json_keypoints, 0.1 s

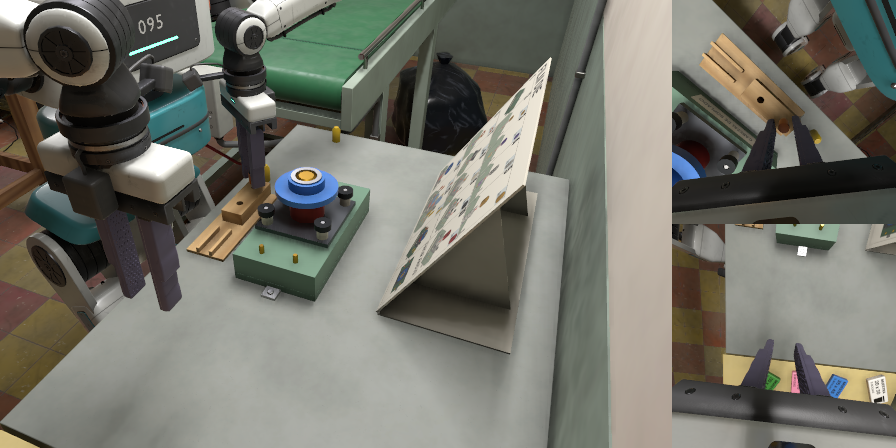R 469 -321 188, 0 0 -100, 99 17 0, 35. L 275 63 55, 0 0 -100, -89 45 0, 28. Base. Camera 836 -555 577, -42 68 -61, 84 54 2
{"right": {"points": [469.0, -321.1, 307.6, 441.8, -325.6, 187.6, 496.1, -316.4, 187.6]}, "left": {"points": [275.3, 63.0, 175.5, 253.5, 73.8, 55.5, 296.9, 52.1, 55.4]}, "base": [0.0, 0.0, 0.000]}

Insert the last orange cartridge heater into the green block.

{"right": {"points": [468.7, -320.9, 307.5, 441.5, -325.4, 187.5, 495.8, -316.2, 187.5]}, "left": {"points": [275.3, 63.0, 175.6, 266.0, 67.5, 55.6, 284.3, 58.3, 55.6]}, "base": [-0.1, 0.0, 0.000]}
